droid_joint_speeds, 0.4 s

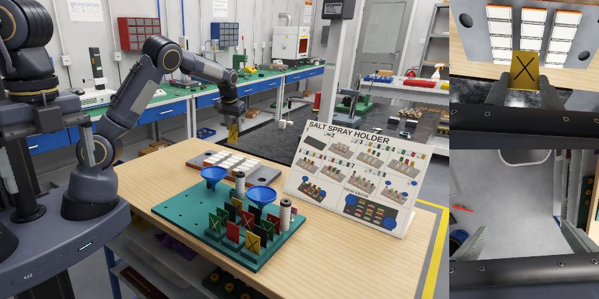R joints -44 20 -3 80 -14 94 41, 376 -29 381, 0 0 -100, 0 100 0, 110. L joints 43 21 -50 75 16 56 3, 143 742 209, -1 25 -97, -100 -7 -1, 44. Torso joints 578. Base. Camera 869 -176 601, -60 70 -39, 76 65 0

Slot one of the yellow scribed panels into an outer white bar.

[0.00, 0.00, 0.00, 0.00, 0.00, 0.00, 0.00, 0.00, 1.02, 0.61, 0.27, -0.98, 0.54, 0.54, -0.38, 0.69, 0.000, 0.000, 0.000, 0.000]
